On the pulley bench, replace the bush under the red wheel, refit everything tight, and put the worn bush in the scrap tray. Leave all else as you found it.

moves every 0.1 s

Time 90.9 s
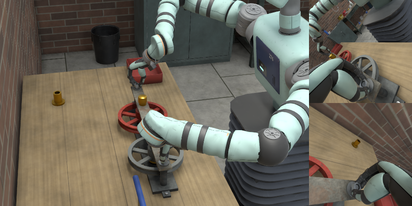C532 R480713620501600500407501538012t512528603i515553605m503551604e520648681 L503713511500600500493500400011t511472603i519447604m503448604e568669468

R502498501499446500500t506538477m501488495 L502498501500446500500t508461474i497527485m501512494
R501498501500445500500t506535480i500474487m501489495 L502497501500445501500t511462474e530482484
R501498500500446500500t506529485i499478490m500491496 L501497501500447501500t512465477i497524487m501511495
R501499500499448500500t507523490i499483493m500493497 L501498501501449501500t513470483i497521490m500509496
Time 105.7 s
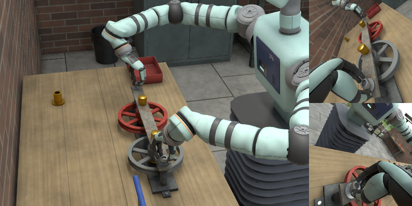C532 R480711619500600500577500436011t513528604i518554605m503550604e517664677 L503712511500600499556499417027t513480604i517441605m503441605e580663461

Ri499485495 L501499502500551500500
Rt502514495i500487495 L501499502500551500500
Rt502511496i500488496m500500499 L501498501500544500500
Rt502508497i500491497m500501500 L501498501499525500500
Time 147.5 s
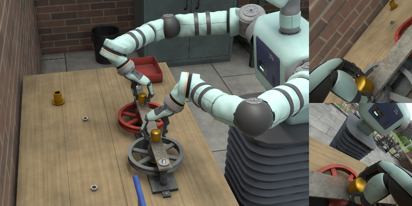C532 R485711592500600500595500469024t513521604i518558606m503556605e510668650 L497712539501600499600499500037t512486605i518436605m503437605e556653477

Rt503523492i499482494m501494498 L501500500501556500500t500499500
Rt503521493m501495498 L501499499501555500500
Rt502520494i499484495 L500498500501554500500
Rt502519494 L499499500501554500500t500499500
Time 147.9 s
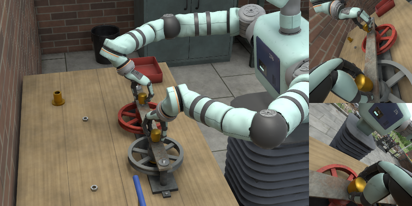C532 R485711592500600500595500469024t513520604i518558606m503556605e510668650 L497712538501600498567498426036t512485605i518437605m503437605e564657470

Rm500496499 L499499501501554500500
Rt502519495 L500499502501555500500
Rt502521494i499483495m501495499 L501499502501556500500
Rt502523492i499481494m501494498 L502499502501542500500
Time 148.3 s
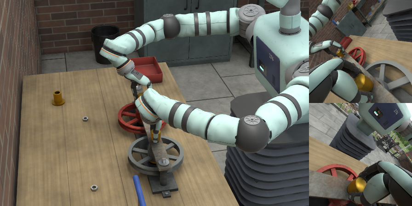C532 R485711592500600500595500469025t513520604i518558606m503556605e510668650 L496713539500600500493500400035t512485605i518437605m503437605e556666477

L502498502500519500500
Rt503524492
Rt503528489i498478492m501492497 L501499500
Rt503524492i498481494m501494498
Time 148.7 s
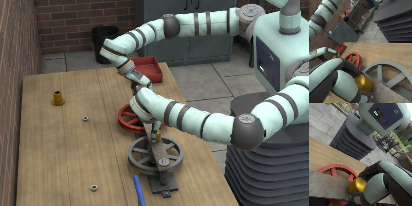C532 R485711592500600500595500469024t513521604i517558606m503556605e510668650 L497713539500600500484500401035t512485605i518437605m503437605e553667480

Rt503523492
hold
Rt502522493i500482494 Lt500496500i500504500m500504500
Rt501521493m501495498 L501498500500499500500t500494500i500505500m500505500
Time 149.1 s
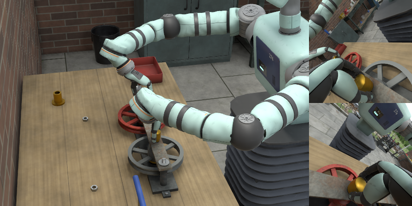C532 R485711592500600500595500469024t514521604i518558606m504556605e510668650 L496713539500600500484500401032t512483605i518439605m504439605e553667480

Rt501520494i499483495 Li500505500m500505500
L501499500500499500500t500494500i500501500m500505500
L501499501500498500500t501488497i500509498m500504499
L501499501500498500500t503469488i499522493m500510496
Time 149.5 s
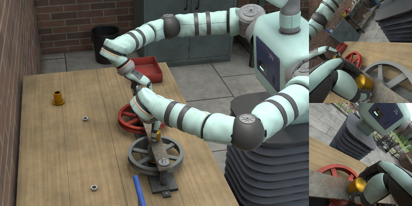C532 R485711592500600500595500469025t513520604i517558606m504556605e510668650 L496713539500600500487500401026t512480605i518440606m503442606e553666480

L501499500500498500500t506458477i499530487m500514493
Rt502522492i500482494 L501498500500496500500t505465484i499525490m500511495
L501498501500492500500t505467485i499526490m501512495
Rt502524492i499481494m500494498 L501497501500483501500
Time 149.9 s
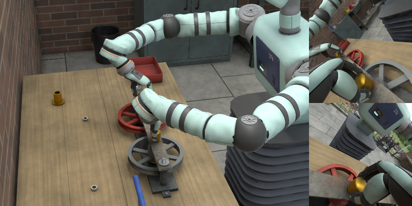C532 R485711592500600500595500469024t513521604i519558606m504557605e510668650 L496713539500600500494500400023t512478604i520441605m503444604e555666479

Rt502526491i498479493m500493498 L502497500500473501500t505468486i497524492m501510497e514491486
Rt503527490i498478492m500492497 L502497500500460500500t505475491i498519494m501508498
L500496499499450500500t509476492i498518495
Rt503525491i499480493m501493498 L500497499499446500500t513480494i498515496m500507498
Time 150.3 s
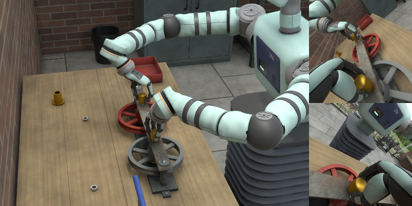C532 R485712592500600500595500468024t513521604i518558606m503556605e510668650 L496713538501600498557498418020t504476603i520442606m504444605e562660472

Rt503524492i499481494m501494498 L502497500500447501500t515486497i497511497m500505499
Rt503526491i499479493m501493498 L504497501500447501500t514492498i497509497m500502499
Rt503529488i498476491m501491497 L504496503500447501500t513498500i498507498m500499500
Rt503530488 L504495505500445501500t512501501i499506498m500498500
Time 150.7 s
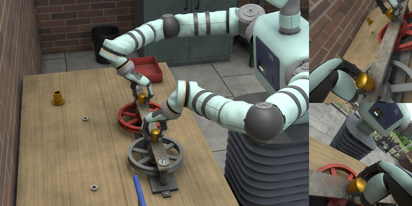C532 R485711592500600500595500469024t513521604i518558606m503556605e510667650 L496713537501600500599499483018t505474603i518441606m504446604e562652472

Rt503529489i498477492 L504496505500444501500t508500501i500505499
Rt503526490i499479492m501493497 L502497505499444501500t507491498i499509498m500501499
Rt502519494i499485495m501496498 L500498503499444500500t505480494i499514497m500505499
Rt502517495i498486496m500496499 L500497502499444500500t507469487i499521493m500510496
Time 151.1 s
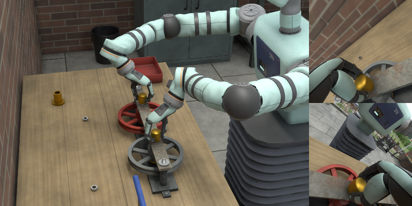C532 R485712592500600500595500469025t513520604i518558606m504556605e510668650 L497712538501600502579499562021t504476603i518442606m503445605e550647486

L500497502498447500500t510467485i499522492m500511496
Rt502518495i499485496 L500495502498465501500t512471489i498521493
Ri499484495m501495498 Lt515478493i498517495m501506498
R502498501t502520494i499483495 L500494502499497500500t516484496i498513496m501504499
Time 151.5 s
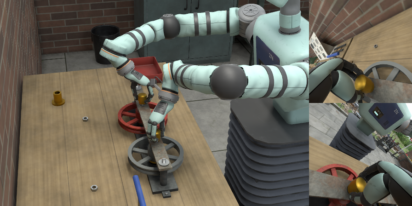C532 R485712592500600500595500469025t513521604i518559606m503557605e510668650 L497713538499600500548500588014t498472601i519444605m503447604e543641499

Rt503526491i499479493m501493497 Lt517490499i498509498m501502500
Lt516493499i498507498m500501500
Lt513495499i498507498m500500501
Lt508496500i499506499
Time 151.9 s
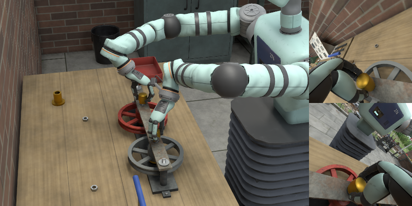C532 R485711592500600500595500469024t513520604i518558606m503556605e510668650 L498712538500600500547500588019t506476603i518441606m503447604e543640499

L498498501500502500500t501497500i500503500
L498498502500505500500t497498499i501500500m500500499
Rt502525491i499481493m501494498 L499498502499515500500t498499499i501499500m500499499
Rt502524492i499482494 L499498501499527500500i501498500m500498499
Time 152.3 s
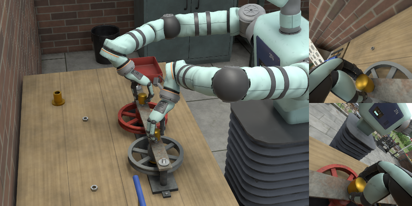C532 R485712592500600500595500469024t513521604i518558606m503556605e510668650 L497712539500600500561500579022t502477603i519440606m503444605e544641497

L500499501500540500500t502501500i500498499m500498499
Rt503527490i499479493m501493498 L501500500500551500500t503505501i500495500m500496500
Rt503530488i499477491m501492497 L501499500500555500500t507508501i499495499m500492500
Rt503524492i499481494m500494498 L501499500500555500500t510509501i499498499m500491500e531517463
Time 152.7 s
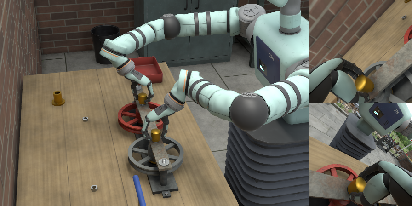C532 R485712592500600500595500468024t512521604i518558606m504556605e510668650 L497712539501600499599499517033t506483604i518436606m503438605e554651480

Rt502521493i499483494m500495498 L501499500501556500500t507504501m500496501
Ri499483495 L501499500501556500500i500501500m500500501
Rt502520494i499484495 L500499500501555500500t501498500
L499499500501553500500
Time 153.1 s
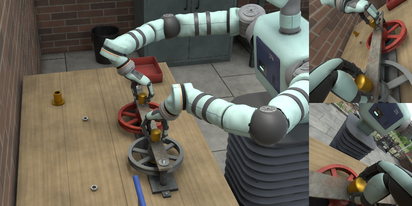C532 R485711592500600500595500468025t512520604i518558606m503556605e510668650 L497712538501600498578499438036t512485604i518436605m503436606e563655471

L499499501501553500500t501499500
L500499502501555500500
L501499501501556500500
Rt503522493i499483494 L502499501501555500500
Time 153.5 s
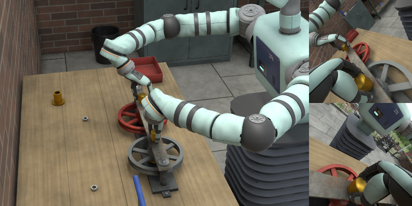C532 R485712592500600500595500469025t512520604i518558606m503556605e510668650 L497713538500600500508500400035t513485604i518437605m503437606e558663475

Rt503523492i499482494 L502498502500537500500
Rm501494498 L501498502500515500500
Rt503526491i499480493m501493498
Rt503528490i499478493
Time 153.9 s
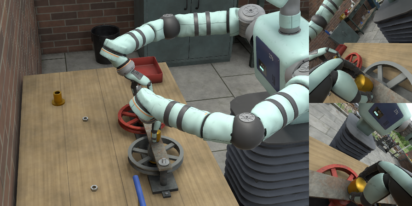C532 R485712592500600500595500469024t513521604i517558606m503556605e510668650 L497712539500600500484500401035t513485604i518437605m503437606e553666480

Rt503526491i499479493 Lt500499500i500502500m500502500
Rt503525491i500480493 Lt500495500i500505500m500506500
Rt502523492i500481494m501494498 L501499501499499501500
Rt502521493i499482494m501495498 Li500505500m500506500
Rt502520494i498483495 L502498500500498500500t500499500i499500500
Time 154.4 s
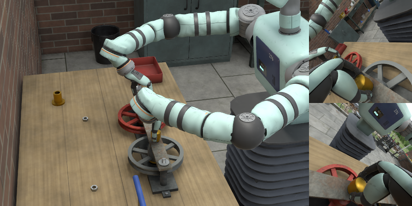C532 R485712592500600500595500469024t512521604i519558606m504556605e510668650 L497713539500600500485499401028t513481605i518440606m503442606e553666480

Rt502519494i498484495 Lt501485496i499510497m500505498
L501499500500498500500t504466486i499523492m501512495
L501499500500496500500t507453472i499533484m501518491
Rt502520494i499483495 L501498500500493500500
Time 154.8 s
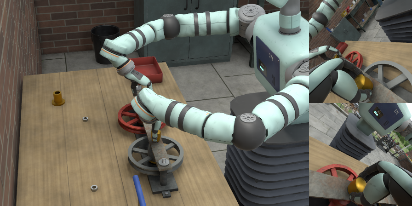C532 R485712592500600500595500469025t512520604i518558606m504557605e510668650 L497713539500600500489500401024t513479604i518442605m504443605e554665479

Rt503522493i499482494 L501498501500486500500t507454471i498533483m501519491
Rt503523493 L501497501500477500500t506456473i498533484
L501497500500464500500t507458477i498529487m500517493e517487484
L500497499499452501500t508463482i497525490m499515494
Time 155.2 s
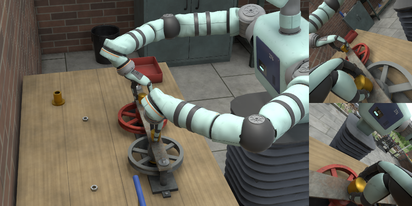C532 R485711592500600500595500469025t513520604i518558606m504557605e510668650 L497713539501600499524499403022t506478604i520444605m506442605e559663474

L499496498499447501500t512470487i497519493m498513495
L499497498500446500500t517478492i497514495m499511496
L501496499500447500500t520486497i494509498m499508498
Rt503523492i499481494m500494498 L503496500500447501500t516494499i496507498m500503499
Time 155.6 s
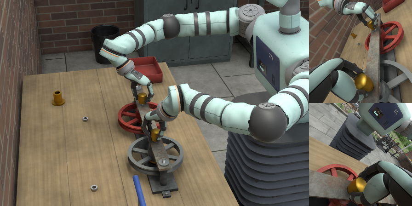C532 R485711592500600500595500469025t513521604i518559606m504557605e510668650 L496713538502600499581498441020t505476603i520442605m503445604e563652471

Rt503527490i499478492m501492498 L503497502500446502500t509495499i497507498m500500501
Rt502522492i499481494m501494498 L502498504499445501500m500498500
L500498504499444501500t503488498i499513497m501500500
Rt502522493i498482494 L500498504499444501500t503477493i500519495m500505498
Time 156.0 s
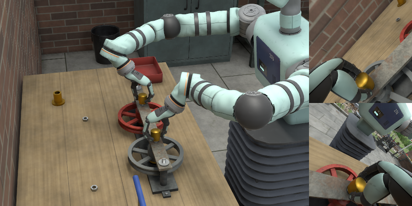C532 R485712592500600500595500469024t513521604i518558606m504556605e510668650 L497712538501600501596499529024t514480604i516441605m503445605e554648480

Rt502522493m500495498 L500498503499445500500t505462482i500527489m500511496
L500497502499445500500t508454472i500532484m500514494e473476551
L499496502498459500500t509457475i498530485m501511495
L498495503498481500500t513463481i494528488m501507497
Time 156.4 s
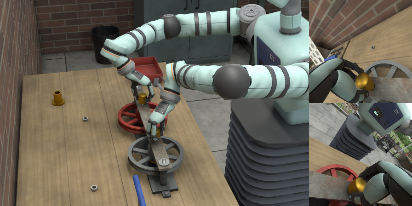C532 R485712592500600500595500469025t513520604i517558606m503556605e510668650 L498712538500600501551499586017t507476603i521443605m502449603e544639499

Lt514470487i495524491m501505499
Lt514477492i497519494m501503500
Lt513483495i500514496m501500500
Lt509487497i502511498m501497501
